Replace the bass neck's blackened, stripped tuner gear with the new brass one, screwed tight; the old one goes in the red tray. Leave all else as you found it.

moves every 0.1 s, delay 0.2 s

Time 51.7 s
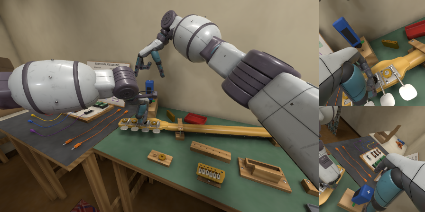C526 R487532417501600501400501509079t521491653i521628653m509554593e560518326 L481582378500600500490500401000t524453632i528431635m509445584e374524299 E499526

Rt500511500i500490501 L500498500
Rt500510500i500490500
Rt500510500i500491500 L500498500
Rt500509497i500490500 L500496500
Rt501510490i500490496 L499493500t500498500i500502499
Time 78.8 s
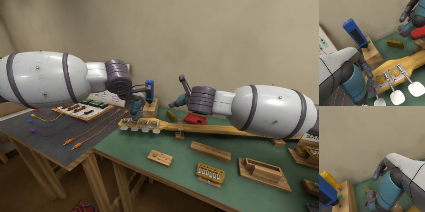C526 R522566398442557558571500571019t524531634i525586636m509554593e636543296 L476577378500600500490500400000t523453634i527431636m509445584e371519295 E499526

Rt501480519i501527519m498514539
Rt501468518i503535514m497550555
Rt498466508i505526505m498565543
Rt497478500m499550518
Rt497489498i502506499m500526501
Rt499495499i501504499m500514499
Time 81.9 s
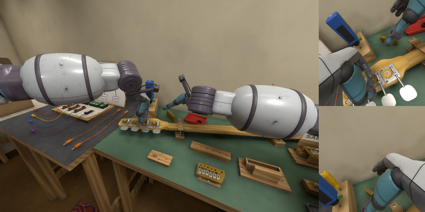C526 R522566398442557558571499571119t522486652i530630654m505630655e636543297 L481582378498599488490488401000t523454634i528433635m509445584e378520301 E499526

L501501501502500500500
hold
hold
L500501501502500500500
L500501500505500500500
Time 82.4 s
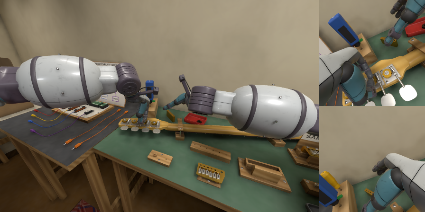C526 R522566398442557558571499571119t522486652i530630654m505630655e636543296 L481582378499600492490492401000t523454634i527433635m509445584e377521300 E499526

L500501499506500499500
L500501499505500499500
L500501499503500500500
hold
Lt501498499i500500499m500500502
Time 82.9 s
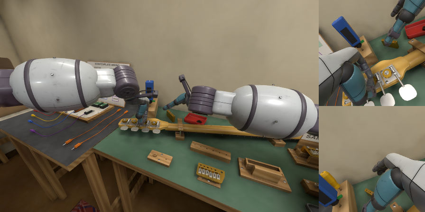C526 R522566398442557558571500571119t522486652i530630654m505630655e636543296 L481582378500600500490500400000t523453633i527432636m509445584e375522299 E499526

Lt501502500i500496500m500502505
Lt501504500i499494500m500501505
L500500501t501505500i499494500m500501505
Lt500503500m500500503e501497500
L500499500i500499500m500499503
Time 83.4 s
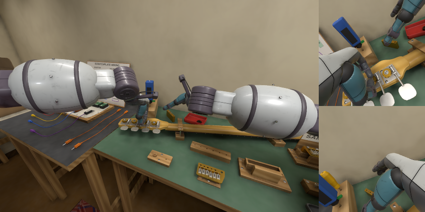C526 R522566398442557558571500571119t522486652i530630654m505630655e636543296 L481582378500600500490500400000t524457633i527427635m509447590e375522299 E499526

L500495500
L499491500
L491488502500504500500
L482487504500508500500
L475488508500511500500e482499484
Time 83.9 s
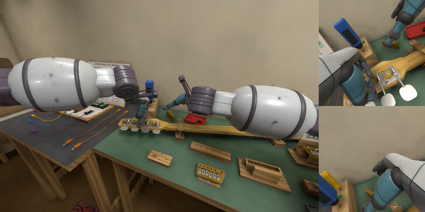C526 R522566398442557558571500571119t522486652i530630654m505630655e636543296 L481580378500600500490500401002t524458633i527425635m509446593e374521297 E499526

R495500500 L473489511500513500500e481500483
R477503503 L474492515500515499500e483504485
R457507506 L476495519500517499500
R445510507e456504534 L476500524500518500500
R446510507499501500500e454502532 L477502526500518500500
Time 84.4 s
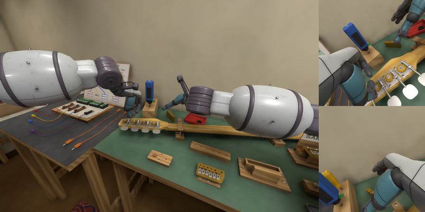C526 R513567400442557558571500571119t522486652i530630654m505630655e629545303 L467574385499600500463500407002t524458633i527425635m509446593e365522290 E499526

R455510505e459503526 L478501526500518499500
R465510503e470505518 L479499525501518499500
R481507501 L479501524501518500500
R493503501 L479500525501519500500
L479501526500519500500
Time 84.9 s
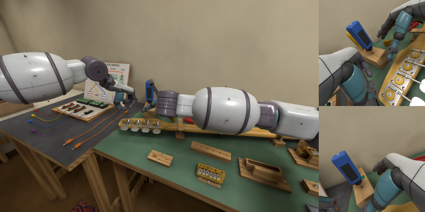C526 R492572402442557558571500570119t522486652i530630654m505630655e612546314 L455575398500600500435500424002t524458633i527425635m509446593e366528291 E499526

R501500500 L481501524500517500500
L488501515500511500500
hold
hold
R500499499
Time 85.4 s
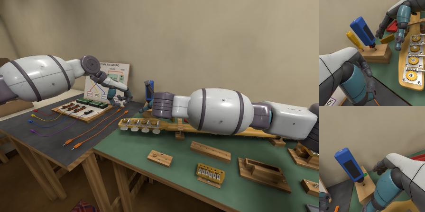C526 R491572402442557558571500570119t522486652i530630654m505630655e611546314 L448575407501600500418501442002t524458633i527425635m509446593e371533297 E499526

hold
hold
R493500501
R487499502
R486499502 L499500500
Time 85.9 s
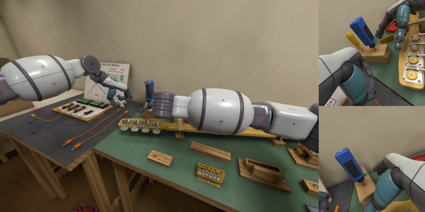C526 R491572402442557558571500570119t522486652i530630654m505630655e610547314 L448575407500600500418500442002t524458633i527425635m509446593e371533297 E499526

R490499501
R493500501
R493500501e494497503
R492500500
R492499500
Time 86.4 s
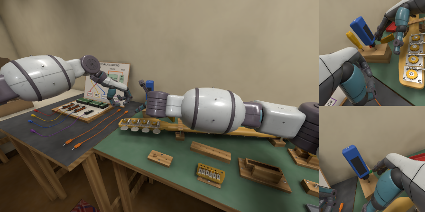C526 R485572403442557558571500570119t522486652i530630653m505630655e605547317 L447575407500600500418500442002t524458633i527425635m509446593e370533297 E499526

hold
hold
Ri501497501
Ri501497501
R502500500i500499500
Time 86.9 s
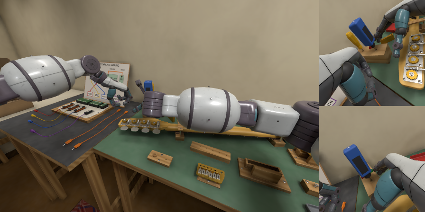C526 R483572403442557558571500570119t522486652i530630654m505630655e604546318 L447575407500600500418500442002t524458633i527425635m509446593e371533297 E499526

R512500499i500501500
R522498499500499499500t500506501i500496501m500498500e522497490
R525487503501495497500t500509501i500492501m500495500e527489487
R521473508502490495500t499511501i500489501m500492500e527481486
R518463512503486493500t499510500i500490500m500490500e524476486
